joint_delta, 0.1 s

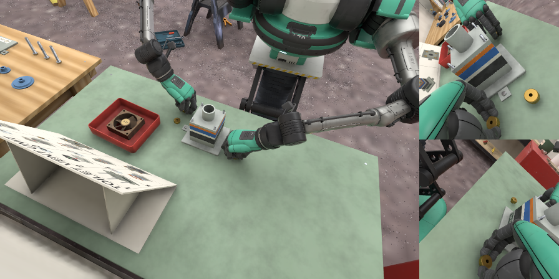R joints 69 95 -80 118 121 -57 -77, 349 -305 838, 1 0 -100, 9 100 0, 13, tips 15 33 124, 24 61 125, 6 61 125, -10 40 63, -21 39 56. L joints 84 21 -88 84 100 -54 -41, 477 -84 840, 1 -1 -100, 9 100 0, 14, tips 16 -32 125, 24 -60 125, 7 -62 126, -10 -40 63, -21 -40 56. Torso joints 223. Camera 878 -85 1421, -59 -13 -80, -30 95 7

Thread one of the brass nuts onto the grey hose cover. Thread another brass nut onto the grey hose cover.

R503503505503502494504487t502516494i498492497m500491497r500500498l500500498 L504501503503501496503486t501485495i499505498m499508497r500500498l500500498
